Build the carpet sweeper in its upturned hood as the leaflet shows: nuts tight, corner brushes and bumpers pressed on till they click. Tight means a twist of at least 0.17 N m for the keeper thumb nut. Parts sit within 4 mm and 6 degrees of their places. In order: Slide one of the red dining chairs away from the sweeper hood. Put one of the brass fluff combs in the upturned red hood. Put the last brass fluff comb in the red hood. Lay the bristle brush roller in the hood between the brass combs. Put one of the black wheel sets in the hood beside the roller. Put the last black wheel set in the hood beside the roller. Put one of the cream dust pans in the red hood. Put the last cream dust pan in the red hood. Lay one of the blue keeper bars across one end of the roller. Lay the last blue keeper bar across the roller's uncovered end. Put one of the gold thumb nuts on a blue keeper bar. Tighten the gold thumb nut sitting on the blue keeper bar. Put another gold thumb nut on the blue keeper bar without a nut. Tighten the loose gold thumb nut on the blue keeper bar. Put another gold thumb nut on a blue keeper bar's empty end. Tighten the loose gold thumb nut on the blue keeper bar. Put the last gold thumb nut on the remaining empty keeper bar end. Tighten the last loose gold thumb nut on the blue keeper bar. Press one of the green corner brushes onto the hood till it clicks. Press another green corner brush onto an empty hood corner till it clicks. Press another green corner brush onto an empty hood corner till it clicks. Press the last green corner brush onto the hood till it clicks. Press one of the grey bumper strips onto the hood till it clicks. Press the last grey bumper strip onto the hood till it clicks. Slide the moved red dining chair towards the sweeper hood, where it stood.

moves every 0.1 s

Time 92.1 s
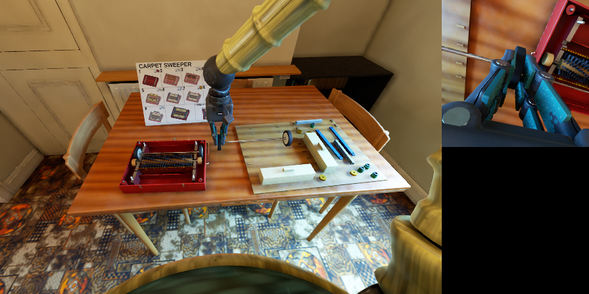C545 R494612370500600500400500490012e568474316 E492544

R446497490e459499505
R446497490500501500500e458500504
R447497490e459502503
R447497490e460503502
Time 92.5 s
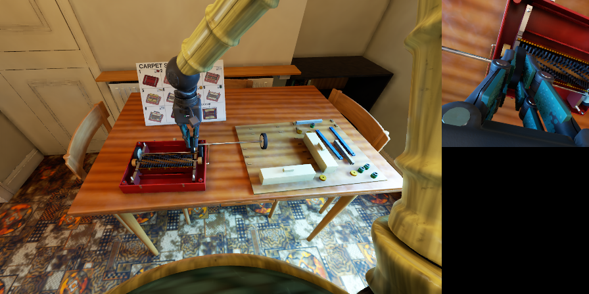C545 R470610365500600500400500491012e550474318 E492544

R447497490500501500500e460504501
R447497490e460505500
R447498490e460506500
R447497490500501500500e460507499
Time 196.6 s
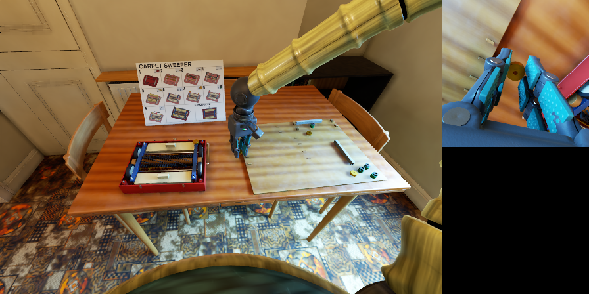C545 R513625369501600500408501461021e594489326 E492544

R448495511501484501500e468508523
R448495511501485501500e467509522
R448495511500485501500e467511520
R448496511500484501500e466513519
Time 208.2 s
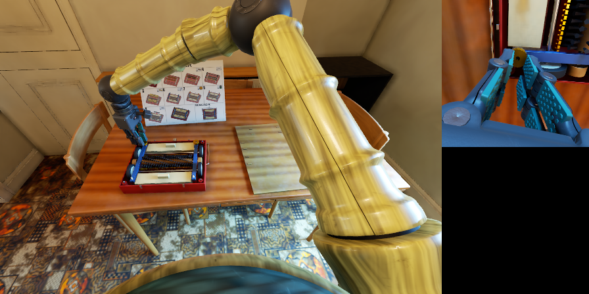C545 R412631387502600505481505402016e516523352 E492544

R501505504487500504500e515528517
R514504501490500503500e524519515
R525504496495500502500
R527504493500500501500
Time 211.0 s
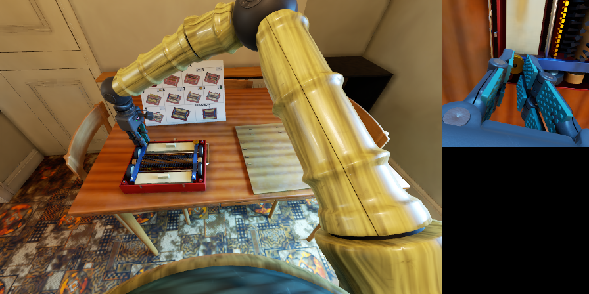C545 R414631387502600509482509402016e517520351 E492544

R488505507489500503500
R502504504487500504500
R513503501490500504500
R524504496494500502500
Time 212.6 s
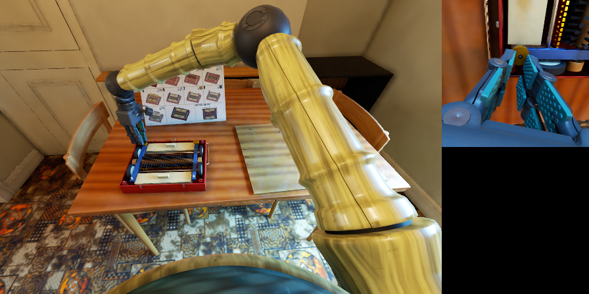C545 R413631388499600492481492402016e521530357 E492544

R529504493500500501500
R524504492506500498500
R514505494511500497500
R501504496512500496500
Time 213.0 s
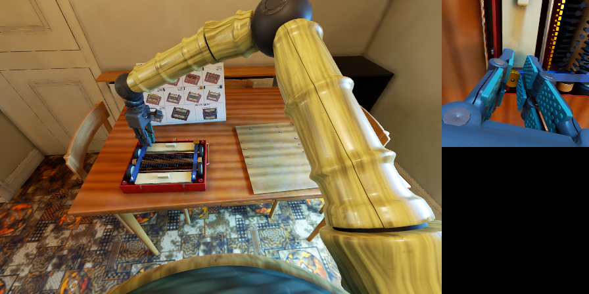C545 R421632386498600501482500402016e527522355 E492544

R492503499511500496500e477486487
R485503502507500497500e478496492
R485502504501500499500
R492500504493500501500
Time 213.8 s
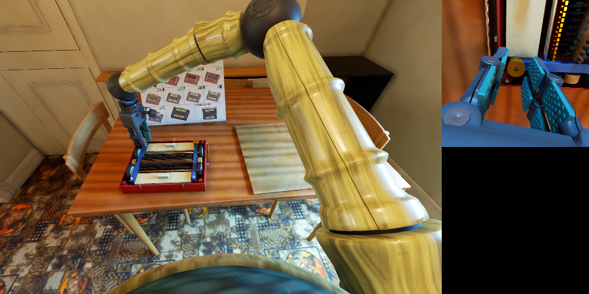C545 R416631387500600500482500402029e522524354 E492544

R500501500
R501505501
R500507500
hold
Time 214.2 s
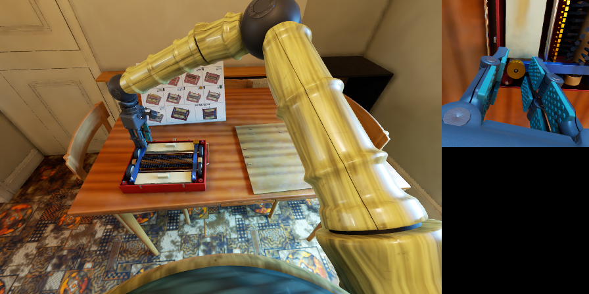C545 R417633387500600500482500402029e522525355 E492544

hold
R500501499500500500471
hold
R500500500
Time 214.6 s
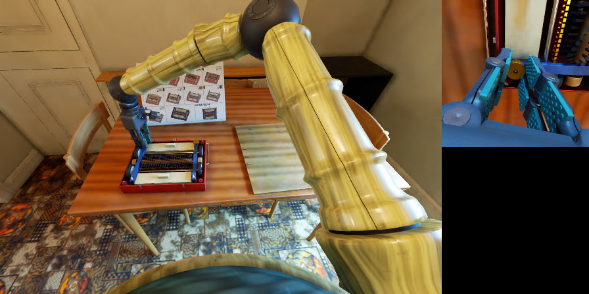C545 R417633387500600500482500402020e522525355 E492544

hold
hold
R499500500500500500500
hold
hold
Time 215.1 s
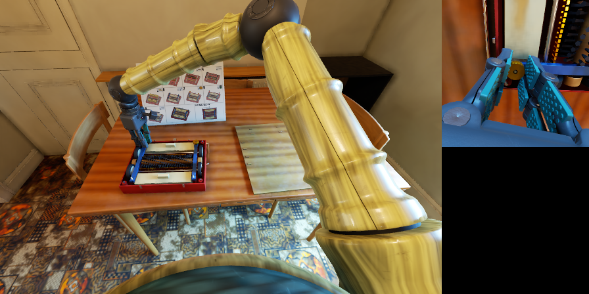C545 R417633387500600500482500402020e522525355 E492544

R499500500500505500500
R499500500500511500500
R499500500500513500500e498498498
R499500500500513500500
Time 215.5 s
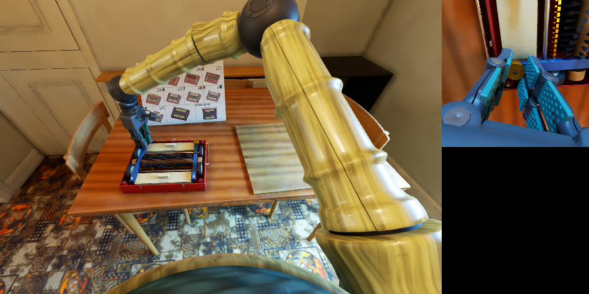C545 R417633387501600500468501405020e521523354 E492544

R499500500500510501500
R499500500500507501500
R499500500500505500500
R499500500500505500500
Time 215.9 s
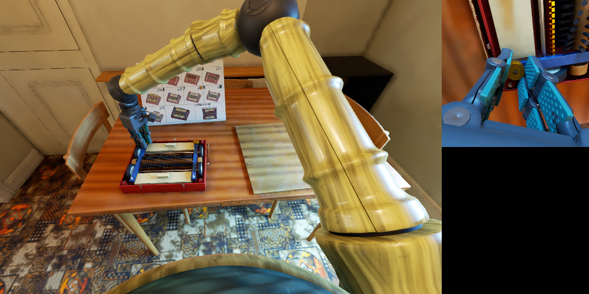C545 R417633387500600500460500409020e520522353 E492544

R499500500500505500500
R499500500500506500500
R500500500500500500500
hold
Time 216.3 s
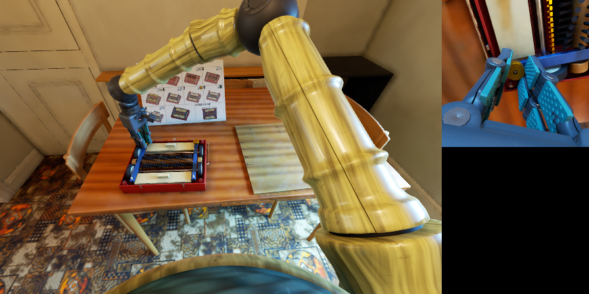C545 R417633387501600500457500410020e520522353 E492544

hold
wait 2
R500500500500499500510
R500500500500499500509
R500500500500500500500
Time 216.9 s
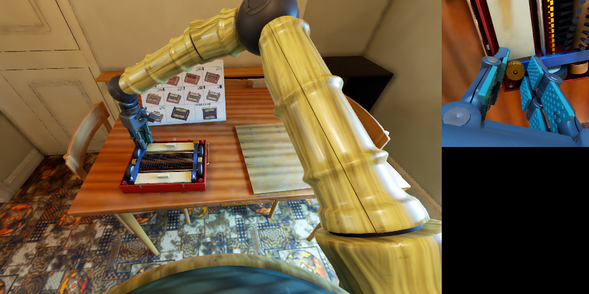C545 R417633387501600500458500409029e520522353 E492544

hold
hold
R500494500
R501486500
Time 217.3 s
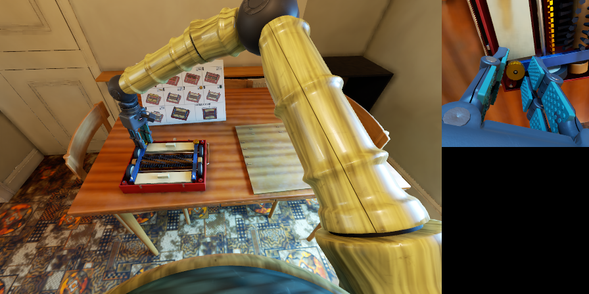C545 R417632387501600500458500409029e520521352 E492544

R509479501500500500503
R522477503e524486499
R536482506500499500500e536487501
R546490508500499500504e542488501
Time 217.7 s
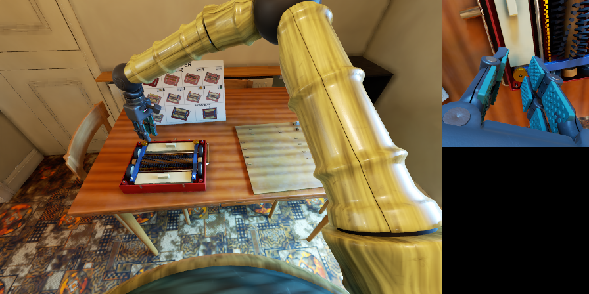C545 R426623388500600501458501409029e530516352 E492544

R551497508e544490501
R552500508500500500505e544492500
R551501508e544495499
R552501509
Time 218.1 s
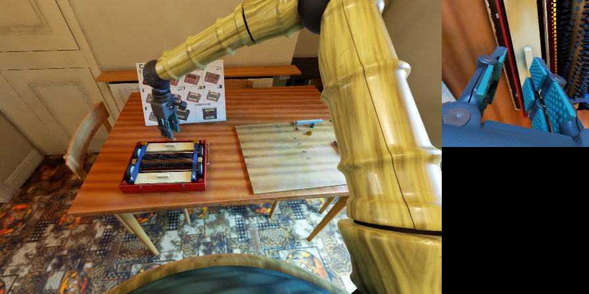C545 R449623392500600501458501409034e550512352 E492544

R552501509499499499500
R551502508499499499503e542499497
R551503509e544501496
R552502509500500500500e543500493
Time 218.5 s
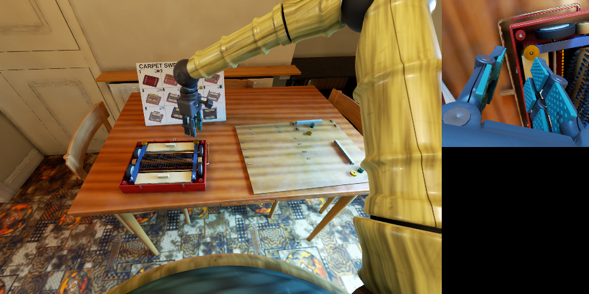C545 R472624397500600500459500409037e569511350 E492544

R552501509e542500491
R551501508e541502491
R552502509500499499500e540503490
R552502509500499499503e540504489
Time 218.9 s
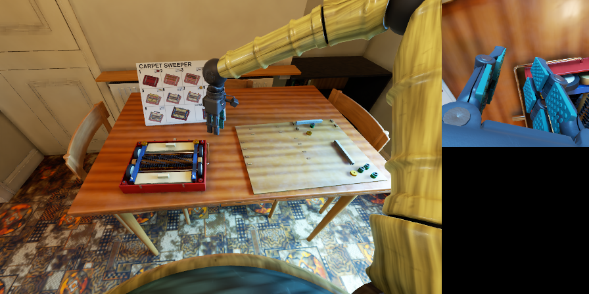C545 R495624401500600500460500408037e588512346 E492544

R551501508e539505488
R551501508e538506487
R552502509e537507486
R552502509500499500503e536507485
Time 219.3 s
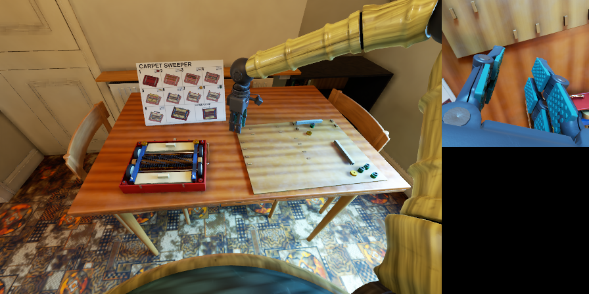C545 R518625405500600500460500408040e606515341 E492544

R552502509e535508484
R551502508e533509484
R551502508500500499500e532510484
R552501509500500499503e531510484
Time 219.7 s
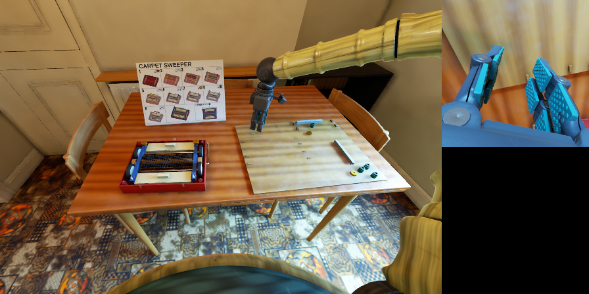C545 R541626409499600500461500408043e622519334 E492544

R552501509e529510483
R551502508e527511483
R551502508500499499500e526512483
R552502508e525512484
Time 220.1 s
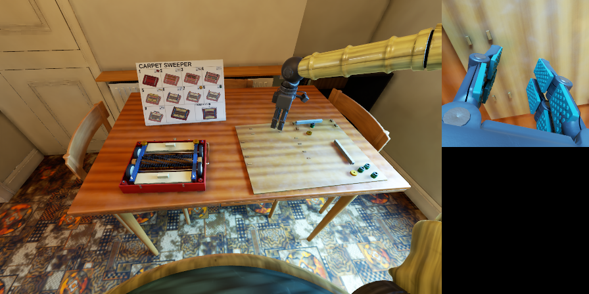C545 R564626413499600500462500408046e635524326 E492544

R552502509e523512484
R551501509500500499503e521512485
R551502508e520513485
R551502508500500499504e518512486
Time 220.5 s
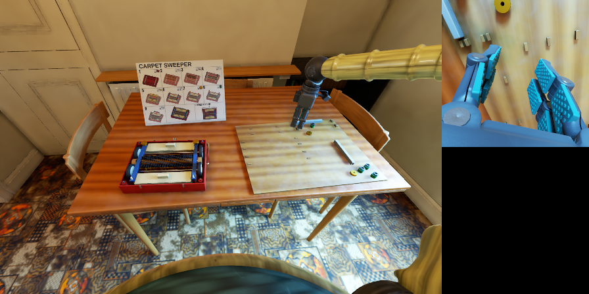C545 R587628418499600500462500407049e645530319 E492544

R546505507
R538508506
R525510504
R512509502
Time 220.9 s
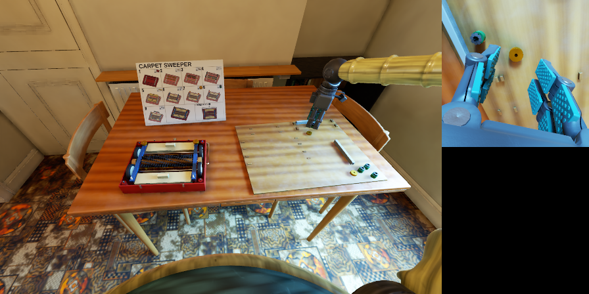C545 R604631421499600499462499407050e649534316 E492544

R503506501
hold
R499499500501499500500
hold
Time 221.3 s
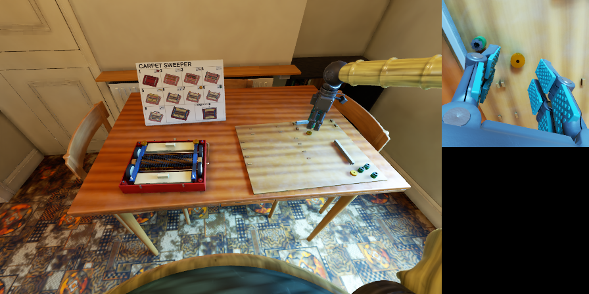C545 R605633421500600500463500407050e650535316 E492544

R500499500500500500500
hold
hold
hold
hold
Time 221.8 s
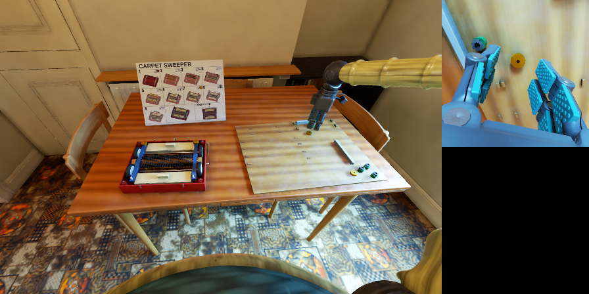C545 R605632421500600500463500407050e650535316 E492544

R498499499
hold
hold
hold
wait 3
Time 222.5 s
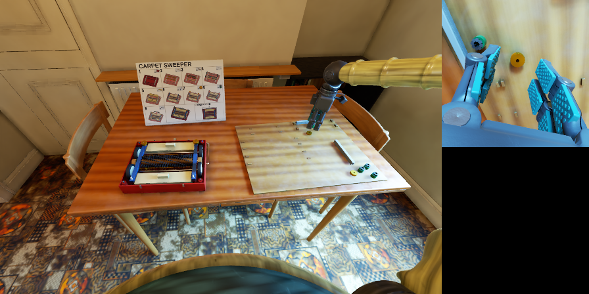C545 R604632421500600500463500407050e650535316 E492544

R499504499500500500494
R498510499500500500485
R497515498500500499500e501506502
R497517498
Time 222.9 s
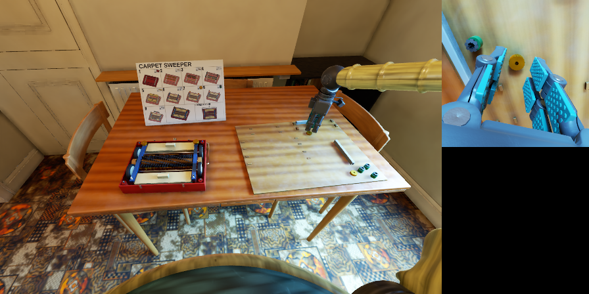C545 R604638420500600500463500407035e650536317 E492544

R498516498
R499513499
R499511499
R499508499
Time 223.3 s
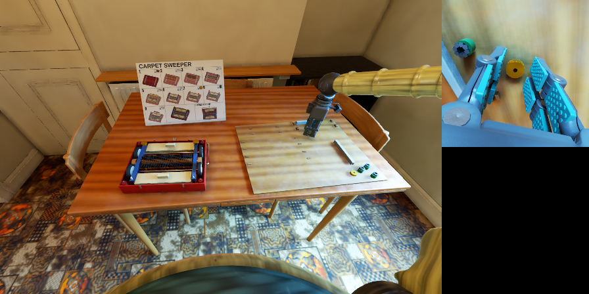C545 R604644420500600500463500407035e649538319 E492544

hold
R500500500
R499499500500500500465
hold
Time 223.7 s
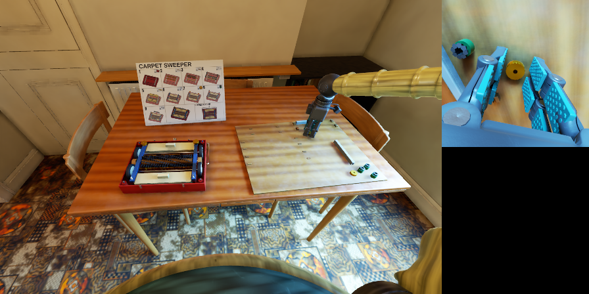C545 R603644420500600500463500407025e649539319 E492544

hold
hold
hold
hold
R500491499
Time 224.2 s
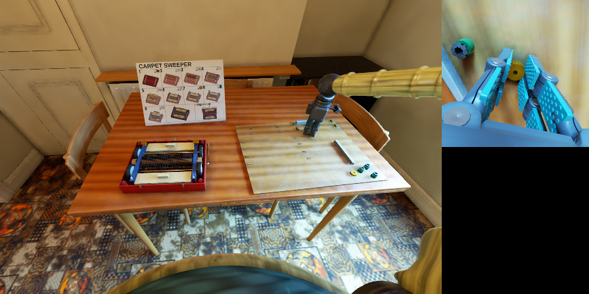C545 R603644420500600500463500407020e649538319 E492544

R497483498
R487475493500499500500e502492493
R475473487500498500500e501489492
R465477481500498500500e498486494
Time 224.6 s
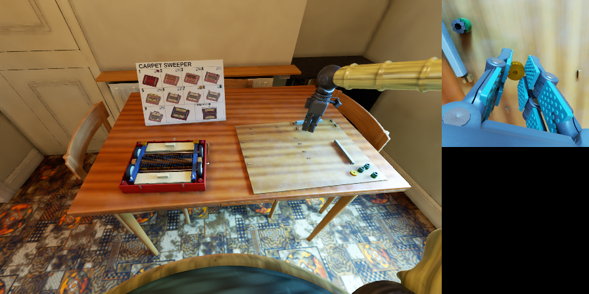C545 R596633416500600501464501407020e649535316 E492544

R457484477500498500500e495486498
R454490475499498500500e493487502
R453493475499498500500e491488504
R453495474500498501500e489488505
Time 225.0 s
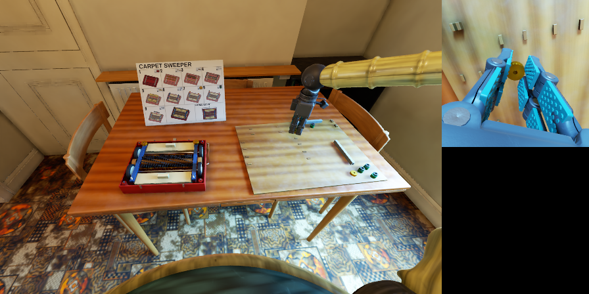C545 R577630405501600501467501406020e647529316 E492544

R452494474500498501500e488487506
R452493474499498501500e486487508
R453494475499498501500e483486509
R453495475499498501500e482486510
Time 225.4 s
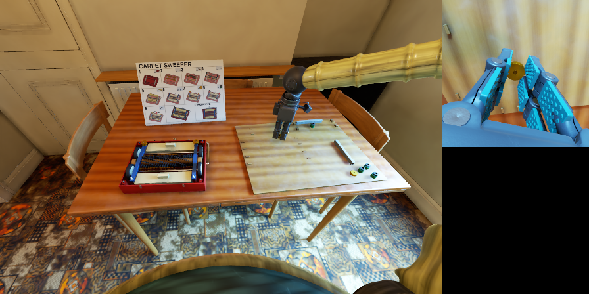C545 R556627393501600500470501405020e640522319 E492544

R452494474e480485511
R453494474500498500500e478485512
R453494475e476485512
R453494475500498501500e474485513
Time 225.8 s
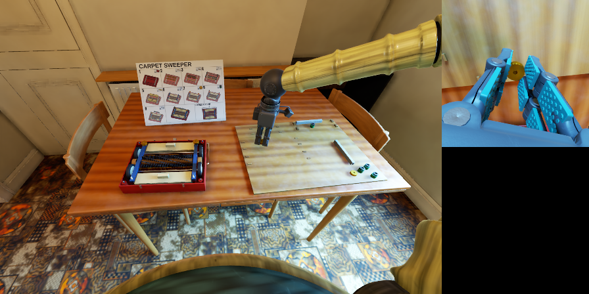C545 R536625382501600501472501404020e630515324 E492544

R453494474499498501500e472485513
R453494474499498501500e470485513
R452494475499498501500e468486513
R452494475500498501500e466486513
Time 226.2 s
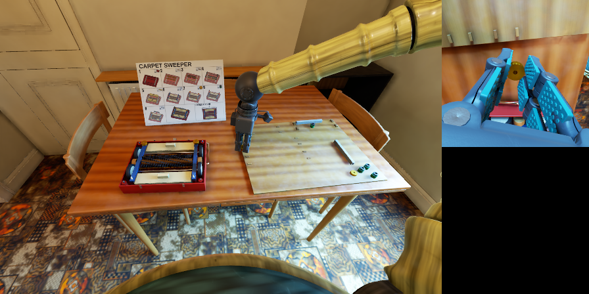C545 R516622370501600500475501403020e616508330 E492544

R453494474500498501500e465486512
R453494474499498501500e463487512
R453494475499498501500e461488511
R453494475500498500500e459488510
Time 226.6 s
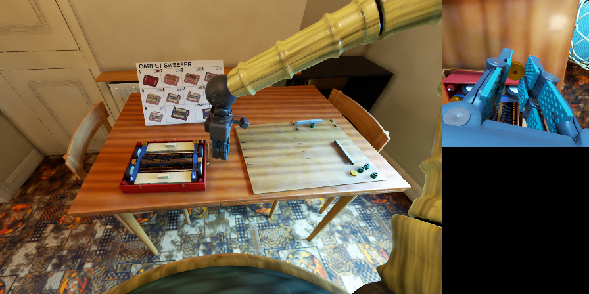C545 R496620358501600500478501402020e599501335 E492544

R453495475500498500500e458490510
R454499475499498501500e458492510
R458505477499498501500e459495510
R469512484e466500510
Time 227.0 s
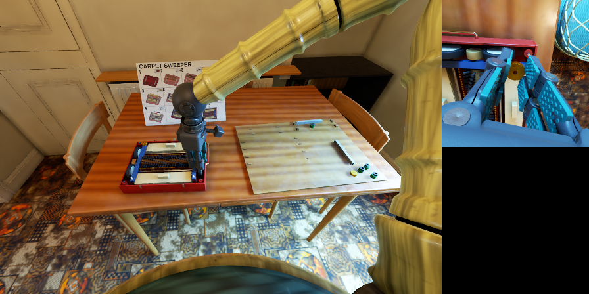C545 R477621348501600500481500402020e579497339 E492544

R479517490500499501500e475505510
R490517495
R497513498
R500506499
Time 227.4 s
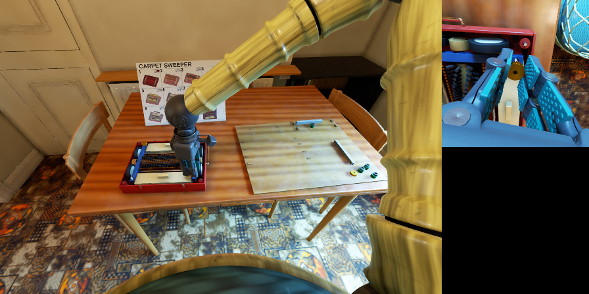C545 R473628346500600500482500402020e571499342 E492544

R500502500
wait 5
R500500500
hold
hold
R501500499
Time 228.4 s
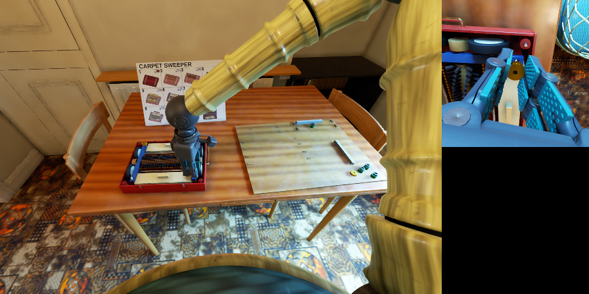C545 R474628346500600500482500402020e571499342 E492544

R502501499
R502502499
R501502499
R500503500
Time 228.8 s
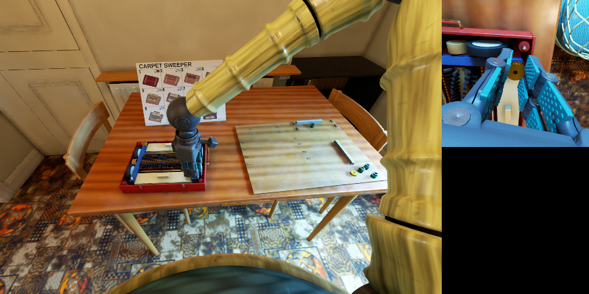C545 R474629346500600500482500402020e571499342 E492544

R499504500500501500500
R499505500
R500504500
R500504500
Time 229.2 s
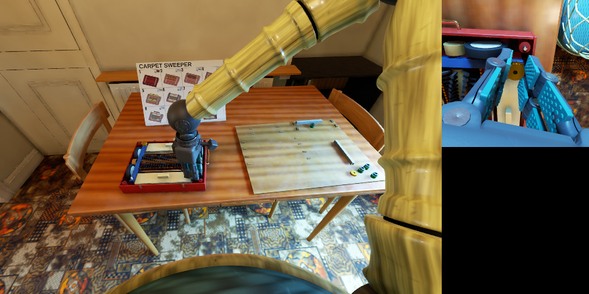C545 R474631346500600500481500402020e570500342 E492544

R500504500
R500504500
R500503500
R500500500
hold
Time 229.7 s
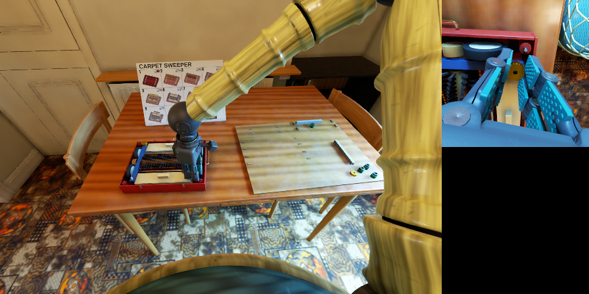C545 R474632346500600500481500402020e569500343 E492544

hold
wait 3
R500500499500500500510
R500500499500500500509
hold
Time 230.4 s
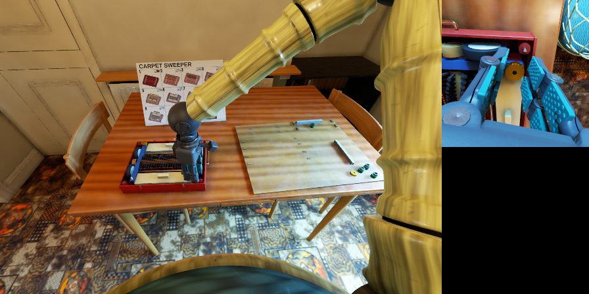C545 R474632346500600500481500402029e569500343 E492544

hold
hold
R500496500
R499493500500500500487
R499494500
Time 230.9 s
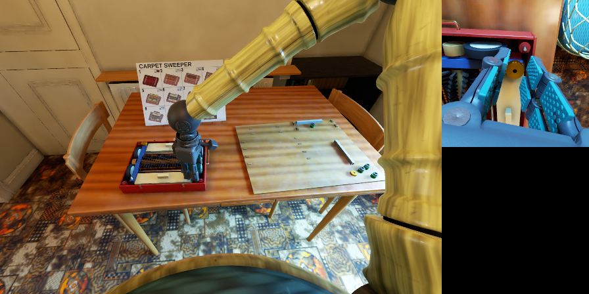C545 R474631346500600500481500402018e570499342 E492544

hold
hold
hold
R506502499495500501500
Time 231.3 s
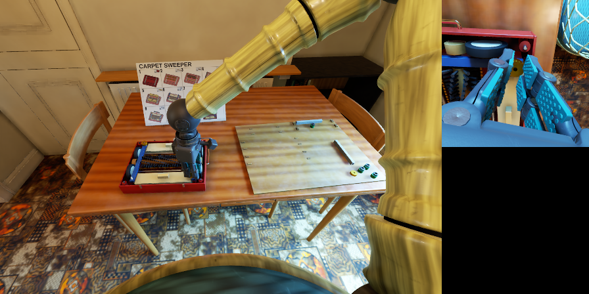C545 R474630346500600500481500402016e570499342 E492544

R512505499490500502500
R516505499496500501500
R516505496506500498500
R504504494512499497500e478476486
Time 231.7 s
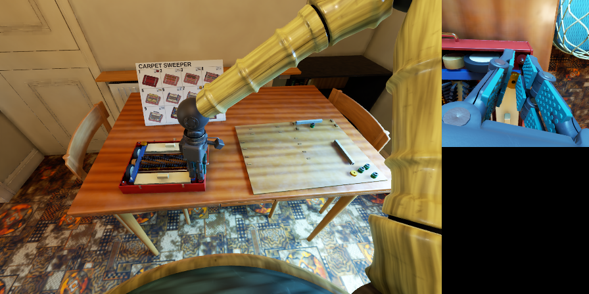C545 R479631345498600497481497402015e576500342 E491544

R493503496513499496500e463475487
R481503502509500497500e459484494
R472503506e465498503
R473504508496500500500e484513513
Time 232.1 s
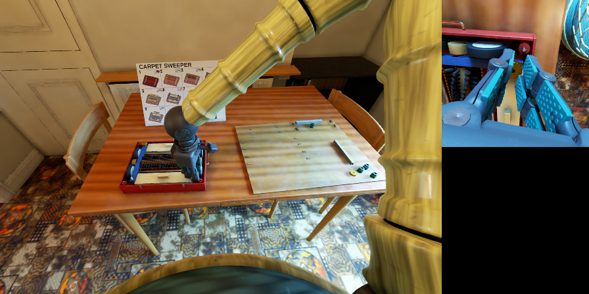C545 R473631345502599510481510402015e563494339 E492544

R482505507490500502500e503525519
R496505506488500503500e521530520
R508504503488500504500
R519504498491500503500
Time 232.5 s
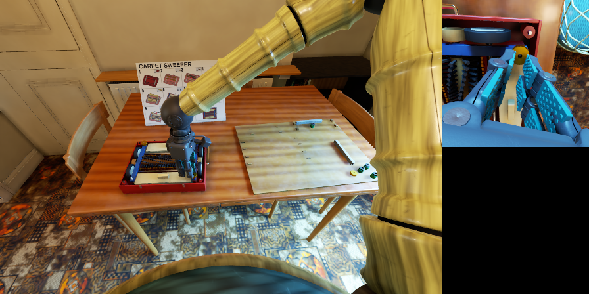C545 R470631347499600493481493402015e570505346 E492544

R528504494
R526505492504500500500
R519505491509500498500
R505505494512500497500e479475486
